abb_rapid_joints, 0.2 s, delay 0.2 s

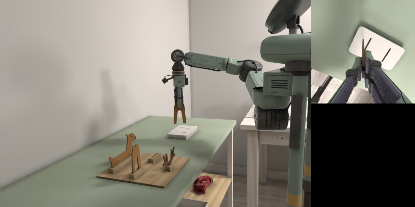R joints 63 113 -77 89 -67 102 -8, 720 -127 177, 0 1 -100, 63 -78 -1, 3. Torso joints 570. Base. Camera -103 1152 452, 60 -78 -17, -80 -60 -4
MoveAbsJ [63.4,112.7,-77.4,89.2,-66.6,101.9,-8.4], vmax, fine, tool0;
g_MoveTo 3.4;
Set_torso [570.2];
Set_base [0.0,0.0,0.0];

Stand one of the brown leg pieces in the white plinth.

MoveAbsJ [64.7,111.9,-82.1,78.6,-69.8,101.2,-3.8], vmax, fine, tool0;
g_MoveTo 0.3;
Set_base [0.0,0.1,0.0];
